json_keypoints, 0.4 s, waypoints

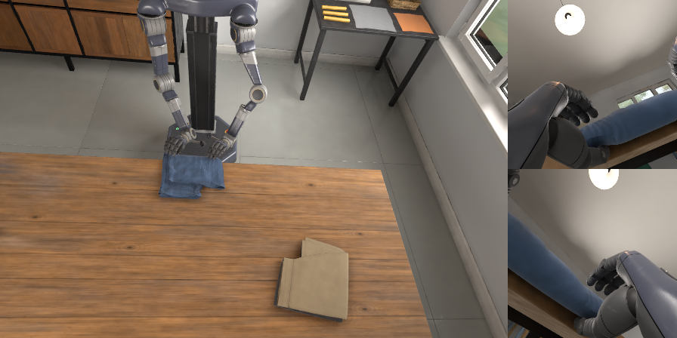R 562 -92 763, 95 -29 -13, 14 0 99, 46, tips 15 14 125, 21 75 125, 4 75 125, -12 76 122, -27 77 109. L 561 81 762, 91 -39 -13, -14 0 -99, 41, tips 15 -18 125, 21 -73 125, 4 -74 125, -12 -76 121, -28 -90 109. Base. Camera 1531 129 2044, -58 11 -81, 2 99 12
{"right": {"points": [448.3, -56.6, 778.8, 557.5, -91.7, 730.6, 566.5, -91.5, 795.8], "thumb": [15.2, 14.3, 124.6], "index": [21.2, 75.0, 125.5], "middle": [4.2, 75.3, 125.2], "ring": [-12.0, 75.9, 121.6], "little": [-27.4, 76.6, 109.3]}, "left": {"points": [451.2, 127.8, 777.3, 556.4, 81.4, 731.4, 565.0, 81.3, 792.0], "thumb": [15.3, -17.5, 124.6], "index": [20.8, -73.4, 125.3], "middle": [3.9, -73.9, 125.3], "ring": [-12.3, -75.9, 121.4], "little": [-27.5, -89.8, 109.0]}, "base": [0.0, 0.0, 0.000]}

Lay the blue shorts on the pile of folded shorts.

{"right": {"points": [448.6, -56.6, 781.6, 558.8, -91.7, 740.5, 565.8, -91.5, 791.7], "thumb": [15.2, 21.9, 124.7], "index": [21.2, 66.9, 125.5], "middle": [4.2, 67.2, 125.2], "ring": [-12.0, 67.8, 121.6], "little": [-27.4, 69.7, 109.3]}, "left": {"points": [451.7, 127.9, 780.7, 557.8, 81.5, 741.3, 564.5, 81.4, 788.9], "thumb": [15.3, -24.1, 124.7], "index": [20.8, -65.4, 125.3], "middle": [3.9, -65.9, 125.3], "ring": [-12.3, -68.3, 121.4], "little": [-27.5, -90.2, 109.0]}, "base": [0.2, 0.0, 0.000]}
